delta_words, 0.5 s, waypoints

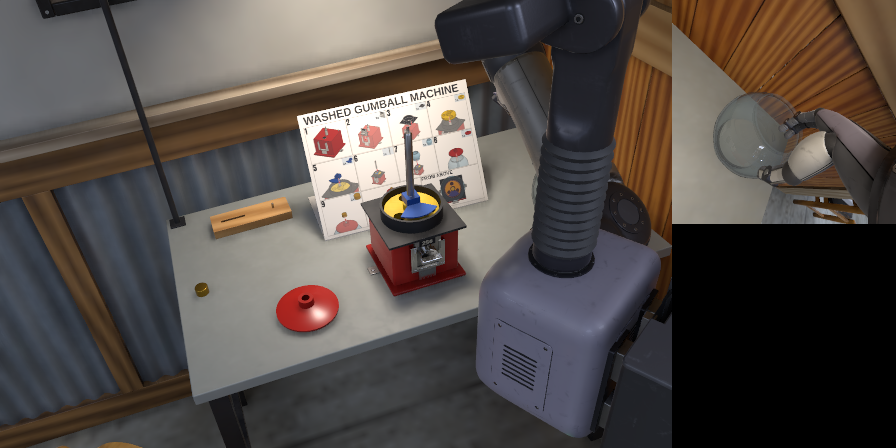R 378 757 1136, 0 100 0, 98 0 17, 54, tips 12 6 104, 20 73 105, 5 72 105, -9 34 56. Base. Camera 1715, -7 61 79, 99 11 0

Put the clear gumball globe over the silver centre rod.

R left 1 down 28 away 1 cw 1 close 17t500509500i500490500m500491500r500500500 B500500500
